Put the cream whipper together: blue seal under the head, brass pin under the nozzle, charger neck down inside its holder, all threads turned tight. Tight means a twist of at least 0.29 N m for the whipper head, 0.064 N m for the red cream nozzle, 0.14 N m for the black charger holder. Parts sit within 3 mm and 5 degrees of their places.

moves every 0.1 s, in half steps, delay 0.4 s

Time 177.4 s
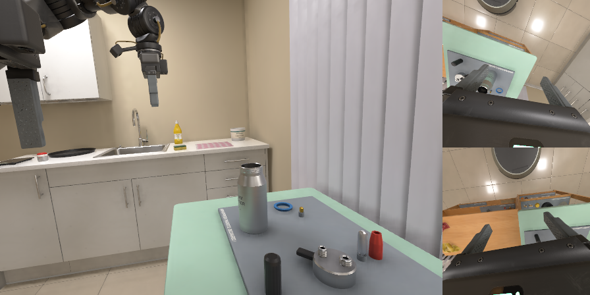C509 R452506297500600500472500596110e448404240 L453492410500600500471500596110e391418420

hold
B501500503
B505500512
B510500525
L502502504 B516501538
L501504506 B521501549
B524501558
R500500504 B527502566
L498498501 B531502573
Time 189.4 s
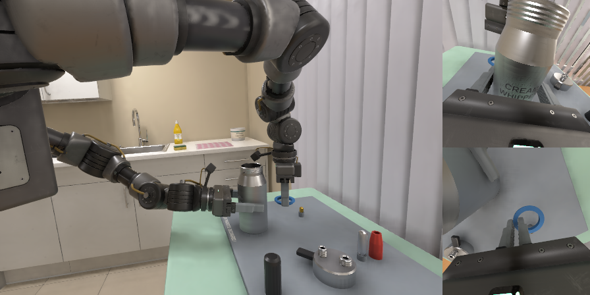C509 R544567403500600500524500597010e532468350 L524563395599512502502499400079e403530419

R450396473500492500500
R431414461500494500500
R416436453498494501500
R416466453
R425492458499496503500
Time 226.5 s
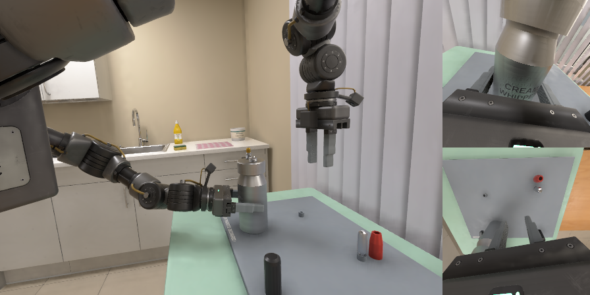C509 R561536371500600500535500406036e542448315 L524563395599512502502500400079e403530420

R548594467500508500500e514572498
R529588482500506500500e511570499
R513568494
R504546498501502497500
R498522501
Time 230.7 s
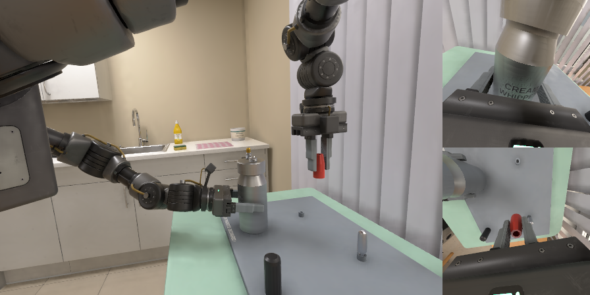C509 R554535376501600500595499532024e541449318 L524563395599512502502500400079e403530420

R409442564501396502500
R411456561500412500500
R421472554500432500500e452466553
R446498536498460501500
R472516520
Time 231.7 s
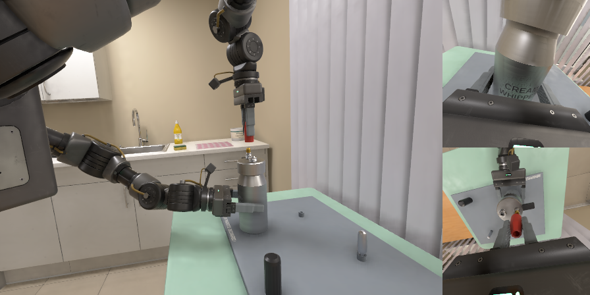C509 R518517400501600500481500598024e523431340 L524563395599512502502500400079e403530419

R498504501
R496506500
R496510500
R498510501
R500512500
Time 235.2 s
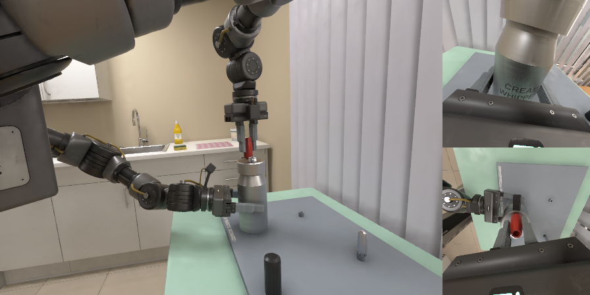C509 R518527400501600500597499525024e530444342 L524563395599512502502500400079e403530419

R497502499500614500500
R498502501500612500500
R498502501500612500500
R498500501500614500500
R498502501502614499500
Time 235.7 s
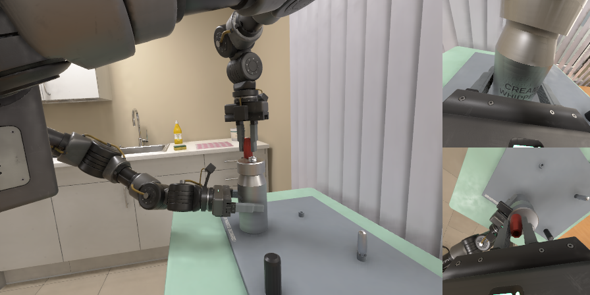C509 R518528400501600500582499443024e531448343 L524563395599512502502500400079e403530420

R498502501502614499500
R498502501500614500500
R500502500500614500500
R500500500500614500500
R500502500502614499500
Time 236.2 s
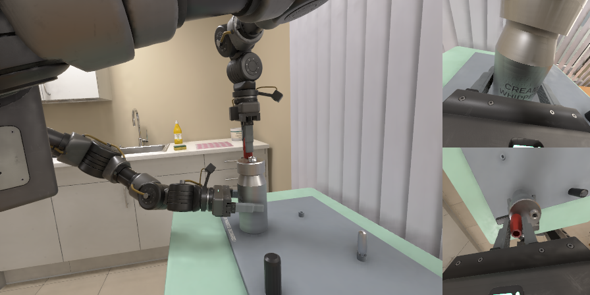C509 R518528400501600500502500400024e532451343 L524563395599512502503499400079e403530419

R500502500502612499500
R498502501500614500500
R498500501500614500500
R498502501500612500500
R500502500500612500500
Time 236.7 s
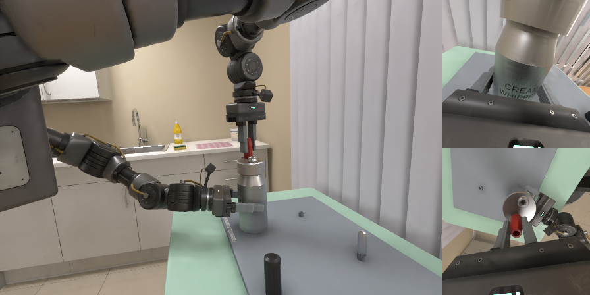C509 R518528400500600500420500440024e532451343 L524563395599512502502499400079e403530419

R500502500500608500500
R500502500500594500500
R500502500500572500500
R498502501500540500500
hold
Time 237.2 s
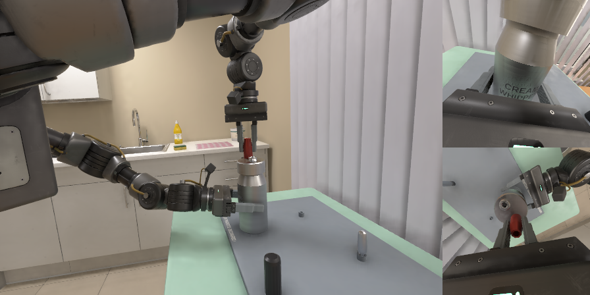C509 R518528400500600500404500529024e532451343 L524563395599512502502499400079e403530420

R500500500500502500500
hold
R500500500500500500510
R498500501500500500507
hold
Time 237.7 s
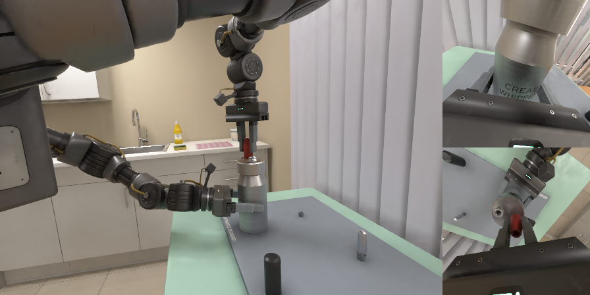C509 R518528400500600500425500566024e532451343 L524563395599512502502499400079e403530420

hold
R500500500500498500500
R500500500500478500500e495484498
R500500500500450500500e486460498
R500498500500416500500e477438498
R499498498500390500500e477444498
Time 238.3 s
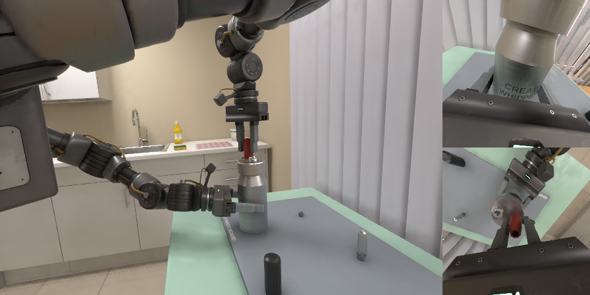C509 R518528400500600500425500566031e532451343 L524563395599512502502500400079e403530420

R500498500500376500500
R500500500500370500500
R500500500500370500500
R500500500500370500500
R500500500500370500500
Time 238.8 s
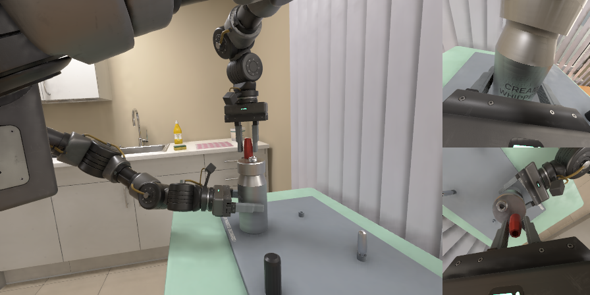C509 R518528400500600500403500523031e529442342 L524563395599512502502500400079e403530419

R500498500500368500500
R500500500500370500500
R500500500500370500500e496492500
R500500500500368500500e500498500
R500498500500370500500e502502499
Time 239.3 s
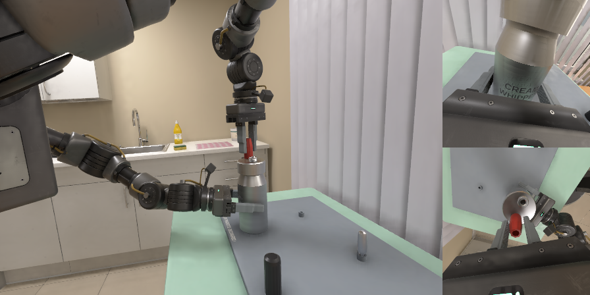C509 R518528400500600500434500425031e527439342 L524563395599512502502500400079e403530420

R500500500500370500500
R500500500500370500500e499498498
R498500501500370500500e504504498
R498500501500368500500
R500500500500368500500e500500500
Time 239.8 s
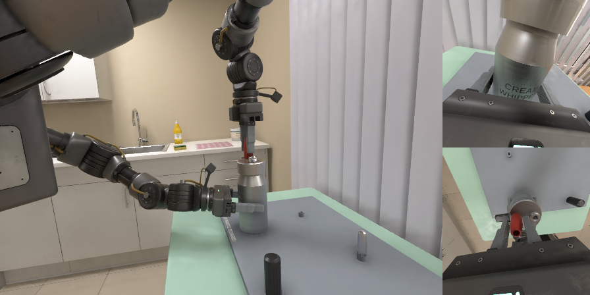C509 R518528400500600500536500407031e526437342 L524563395599512502502500400079e403530419

R500498500500370500500e500500500
R500498500500370500500
R500500500500370500500e502502499
R500500500500368500500
R500500500500368500500e504508500
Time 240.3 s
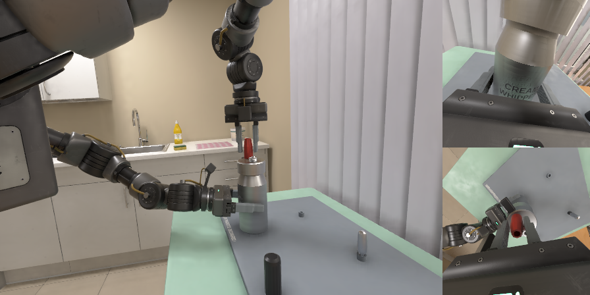C509 R518528400500600500599500489031e526437342 L524563395599512502502500400079e403530420

R500500500500370500500
R499500498498370501500
R499500498500388500500
R498498501500416500469
R500500500500450500500
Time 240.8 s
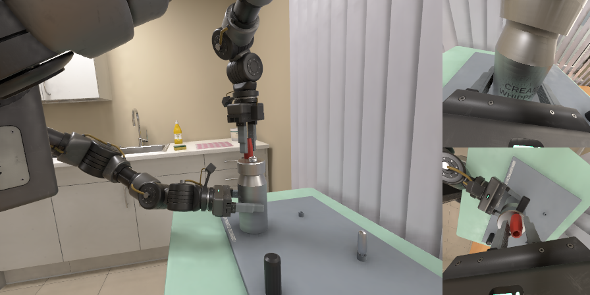C509 R518528400500600500556500583031e526437342 L524563395599512502502500400079e403530420

hold
hold
hold
R500500500500518500500
R500500500500544500500
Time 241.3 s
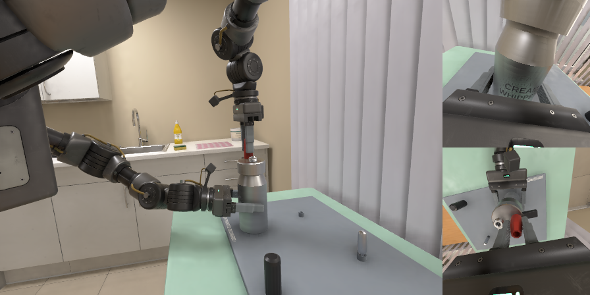C509 R518528400500600500478500598025e525435342 L524563395599512502502499400079e403530420

R500500500500576500500
R500500500500602500500
R500500500500616500500
R500500500500622500500
R500500500500622500500
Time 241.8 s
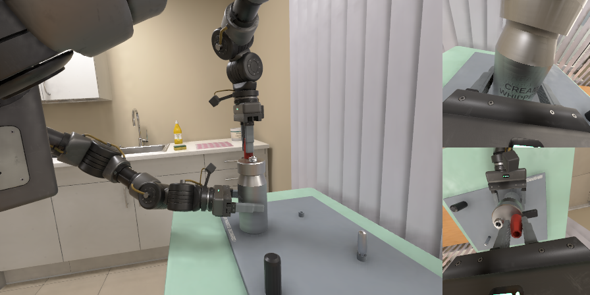C509 R518528400500600500487500599024e525436342 L524563395599512502502500400079e403530420

R500500500500624500500e507514501
R499500498500622500500
R499500498500624500500e500500500
R499500498500622500500
R499500498500622500500e498500501
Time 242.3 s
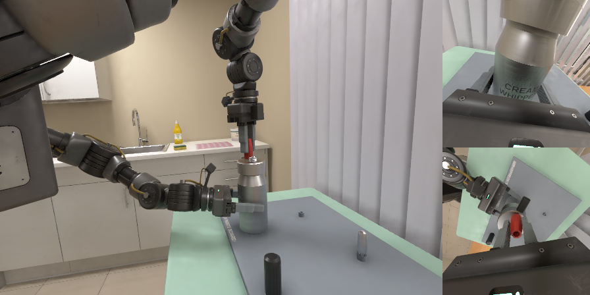C509 R518528400500600500572500569024e528441342 L524563395599512502502500400079e403530420

R497500499500622500500e496496502
R497500499500624500500
R497500499500622500500e498496501
R497500499500622500500e498496501
R498500501500622500500
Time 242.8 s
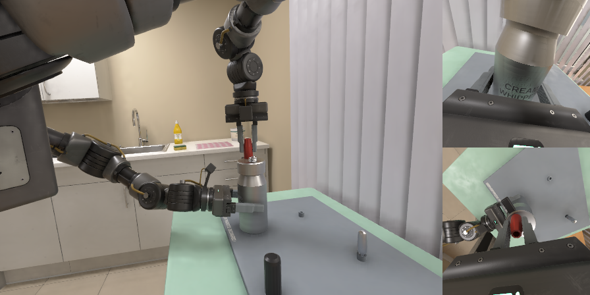C509 R518528400500600500597500475024e529442342 L524563395599512502502500400079e403530420

R498500501500622500500e500502500
R498500501501624502500e500500500
R498500501500622500500
R498500501500622500500e498496501
R498500501500624500500
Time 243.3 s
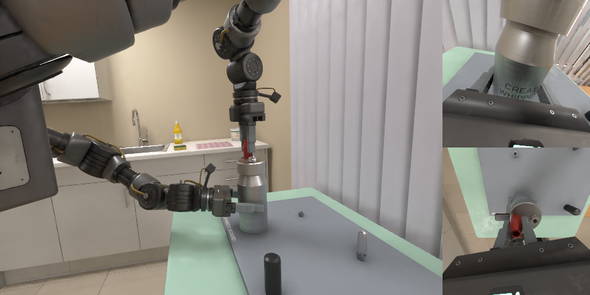C509 R518528400501600500529500404024e529442342 L524563395599512502502500400079e403530419

R498500501502624499500e501498497
R498500501502622499500e499496498
R500500500500622500500
R498500501500622500500e502504499
R499500503500622500500e499498498
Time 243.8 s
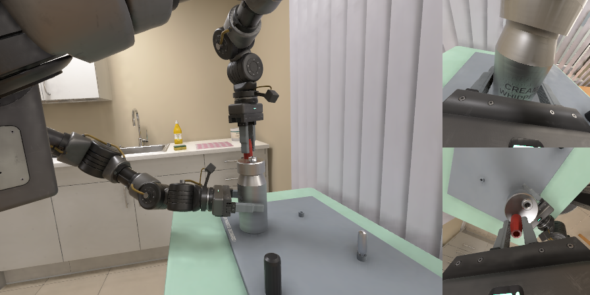C509 R518528400500600500433500425024e529442342 L524563395599512502503499400079e403530420

R498500501502622499500
R498500501502608499500e504506498
R500500500500588500500
R503500501500556500500
R500500500500528500500
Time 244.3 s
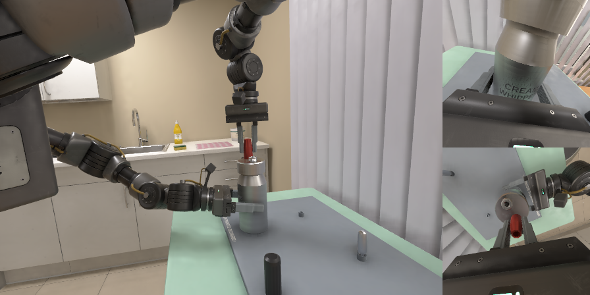C509 R518528400500600500402500518024e529442342 L524563395599512502503499400079e403530420

hold
hold
R501500502500498500510
R500500500500498500507
hold
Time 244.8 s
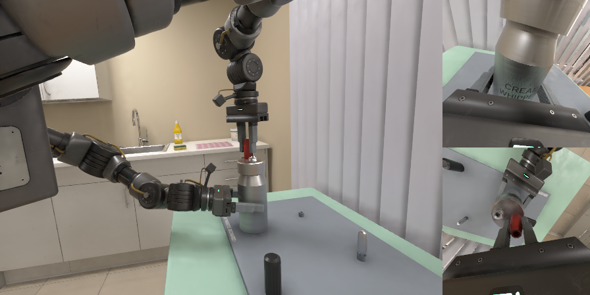C509 R518528400500600500431500572024e529444342 L524563395599512502502499400079e403530420

R500500500
hold
hold
hold
R500500500500480500500
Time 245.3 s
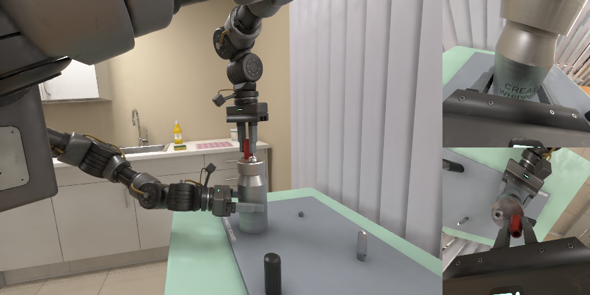C509 R518528400500600500431500572024e530444342 L524563395599512502502499400079e403530420

R500500500500452500500
R500500500500418500500e493484499
R500500500500394500500
R500498500500382500500
R498498501500378500500e489480501
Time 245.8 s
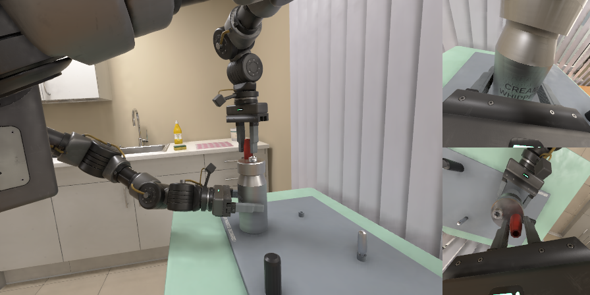C509 R518528400500600500425500567031e529443342 L524563395599512502502500400079e403530420

R498500501500380500500
R500500500500380500500
R500500500500396500500
R500500500500418500469
R500500500500450500500e504504498
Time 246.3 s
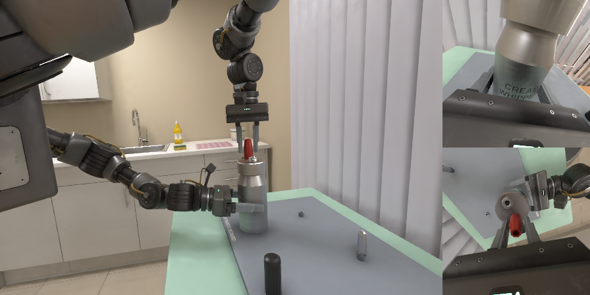C509 R518528400500600500400500493031e528440342 L524563395599512502502500400079e403530420

hold
hold
hold
R500498500500514500500
R500498500500534500500
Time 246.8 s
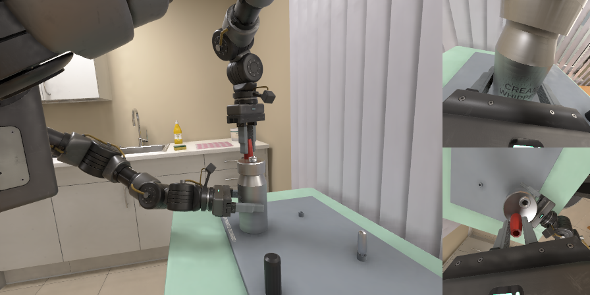C509 R518528400500600500434500425025e526438342 L524563395599512502502500400079e403530420

R500498500500562500500
R499498498500584500500
R499498498500598500500
R499498498500602500500e506512499
R497498499500594500500
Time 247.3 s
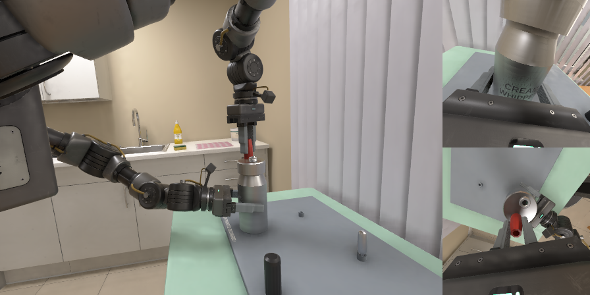C509 R518528400500600500428500430024e527439342 L524563395599512502502500400079e403530420

R497498499500578500500e496494502
R498498501500562500500
R500498500500548500500e496492500
R500498500500534500500
R499498498500524500500
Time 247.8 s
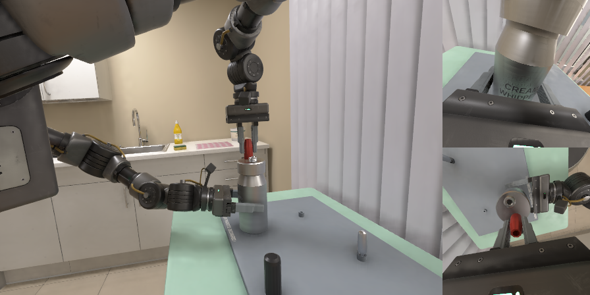C509 R518528400500600500400500499024e529442342 L524563395599512502502500400079e403530420

R497498499500514500500
hold
hold
R500498500500500500510
R500498500500502500507
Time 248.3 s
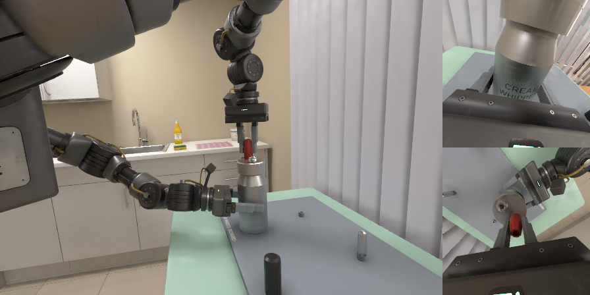C509 R518529400500600500407500536024e529442342 L524563395599512502502500400079e403530420

hold
hold
hold
R500486500
R500466500
R501432497500496500500e483452486
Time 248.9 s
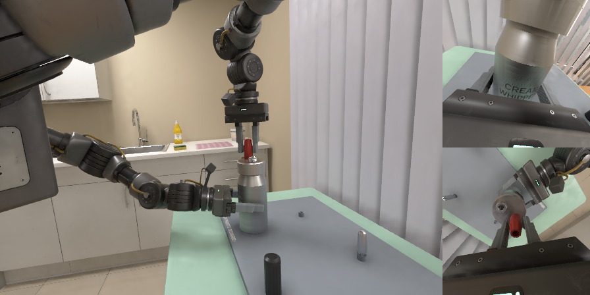C509 R518528400500600500408500539031e529442342 L524563395599512502502500400079e403530420

R506408493500490500500e469428481
R532422474500478500500e482436462
R562464449500466500500e511470442
R584518430498454501500e535506433
R587554426498446501500e542524439
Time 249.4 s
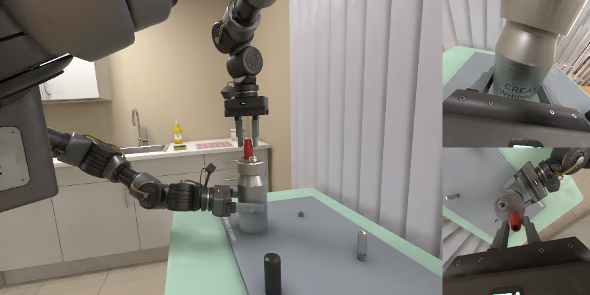C509 R518522400500600500408500538031e527438341 L524563395599512502502500400079e403530420

R584572428500440500500
R581576432500436500500e549554444
R581576432500434500500e549566444
R581578432500432500500e544568447
R581578432499432498500e538566449
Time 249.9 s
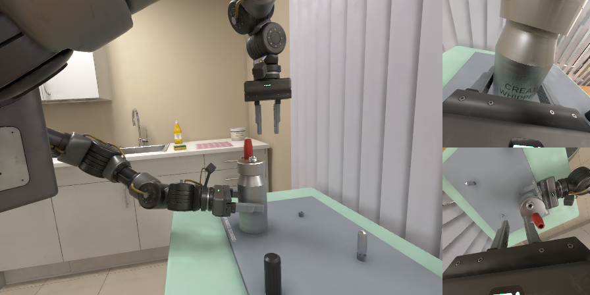C509 R532517389500600500400500509031e530432328 L524563395599513502502500400079e403530420

R581578432499434498503e533564452
R579578433499440498500e530570455
R578582435500444500500e525570455
R568582442502454499500e521568464
R557580452502462499500e516566473
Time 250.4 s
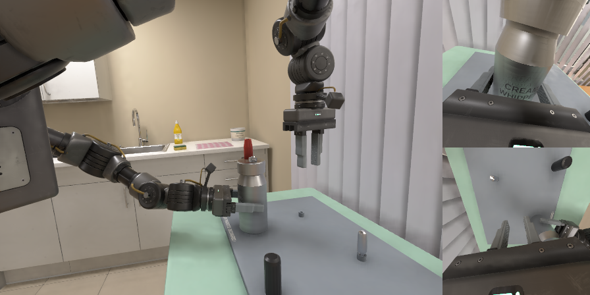C509 R552535372499600500410499456031e541446315 L524563395599513502502500400079e403530420

R536566468501476497500e510554484
R519550484499488498500e506536493
R505528497
hold
R500502500
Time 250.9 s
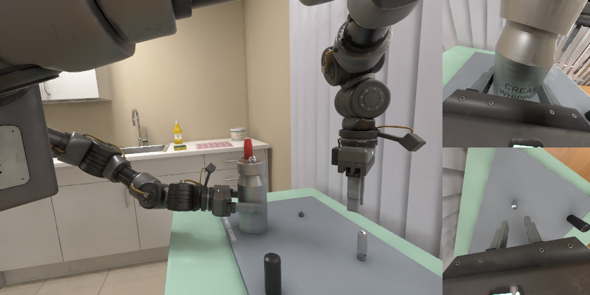C509 R569555358499600500437499423034e547463306 L524563395599513502502500400079e403530420

hold
hold
R497514503
R496530506
R496540506e503534503
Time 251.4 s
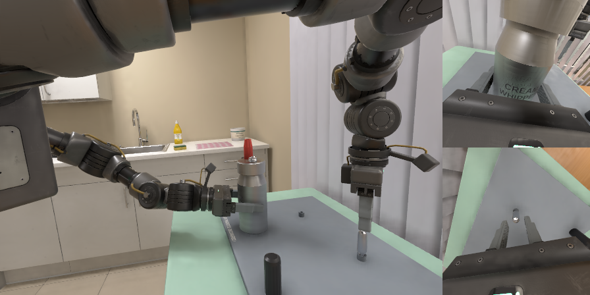C509 R572562356500600500441499419034e548468306 L524563395599513502502500400079e403530420

R497540503502500499500
R498534501
R500526500
R500516500
hold
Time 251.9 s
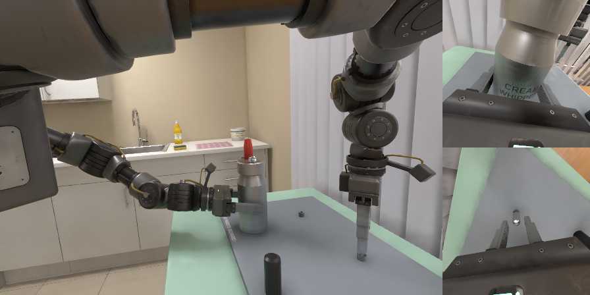C509 R571568357500600500441499419034e548471307 L524563395599513502502500400079e403530420

hold
R500498500500500500466
hold
hold
hold
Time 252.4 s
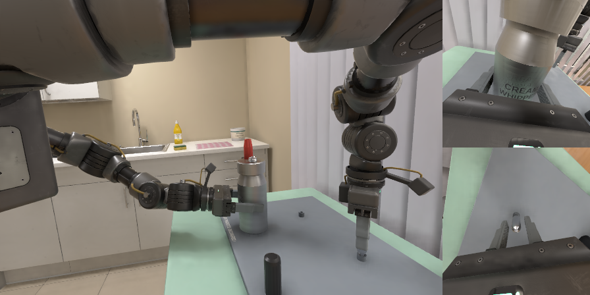C509 R571572356500600500441500419034e548475307 L524563395599513502502500400079e403530420

hold
hold
hold
hold
R500486500
R498468501500498500500
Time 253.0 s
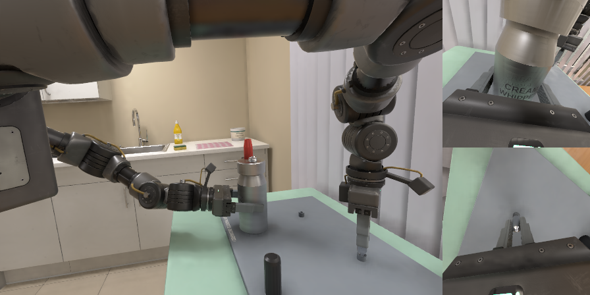C509 R571572356500600500441500419017e548475307 L524563395599513502502500400079e403530420

R497450503500492500500
R493438503500480500500
R480418514500458500500
R464404523500434500500
R444398537500412500500e489434514
R432406545498400501500e486434522
R426418550498392501500e484438532
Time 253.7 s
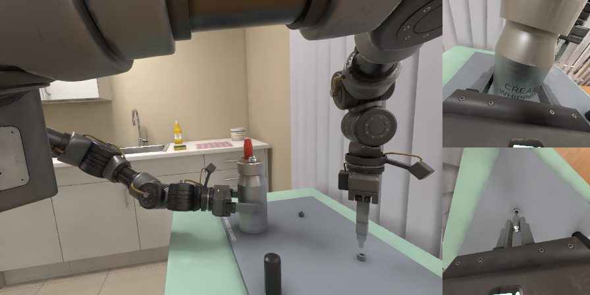C509 R571564357500600500446500416017e548471305 L524563395599513502502500400079e403530420

R424428551498390501500e482444537
R422434551498388501500e478444539
R422434551500390500500e473436541
R421434552500390500500e466428545
R419432553501392502500e460430547
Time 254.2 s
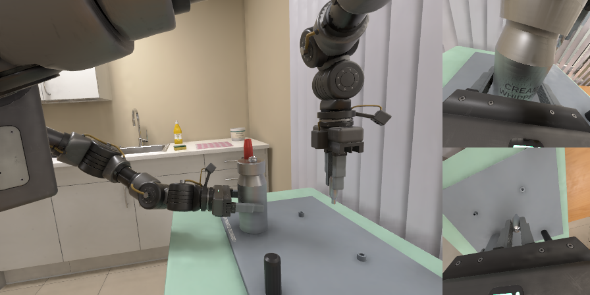C509 R558542365500600500514500401017e545456308 L524563395599512502502500400079e403530420

R415430555499394503500e457436551
R412432558498400501500e456442551
R415444555500420500500e456452553
R423462549500438500500e463466548
R449492533501464502500e478486534
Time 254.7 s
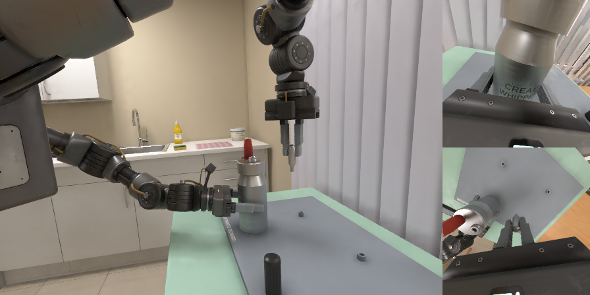C509 R539526377501600500587500451017e538441318 L524563395599512502502500400079e403530419

R475514518
R494520505 L500500500
hold
R500500500500500500500
hold
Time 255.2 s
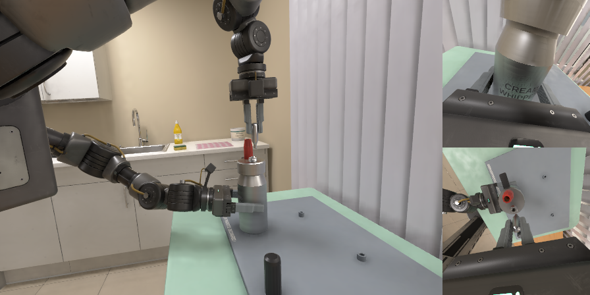C509 R520514389501600500599499511017e529431329 L524563395599512502502500400079e403530419

hold
R500502500
R500506500
R500510500
R500512500
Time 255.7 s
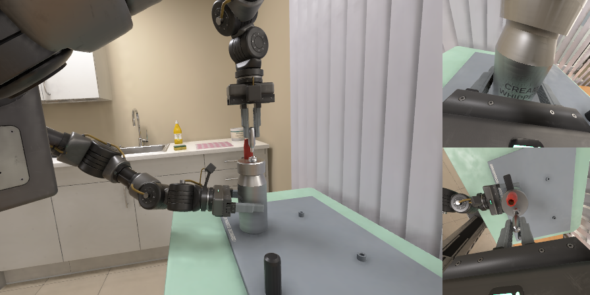C509 R519517390500600500599500512017e529432331 L524563395599512502502500400079e403530419

R500512500
R500510500
R500510500
R500512500
R500512500
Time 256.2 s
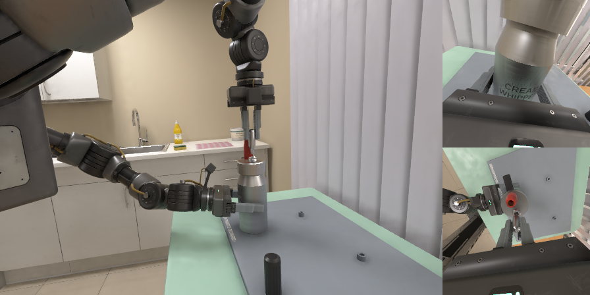C509 R520518390500600500599500512017e529433331 L524563395599512502502500400079e403530420

R500512500
R500510500
R500512500
R500508500
hold
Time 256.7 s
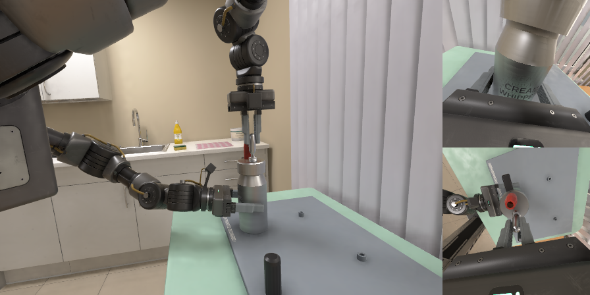C509 R520521390500600500599500512017e530435332 L524563395599512502502500400079e403530420

R498502501
hold
hold
R500502500500500500510
hold
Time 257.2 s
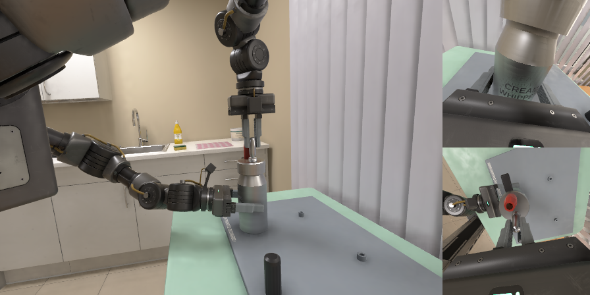C509 R520523390500600500599500512017e531436332 L524563395599512502502500400079e403530420

hold
hold
hold
hold
R500488500
R500468500
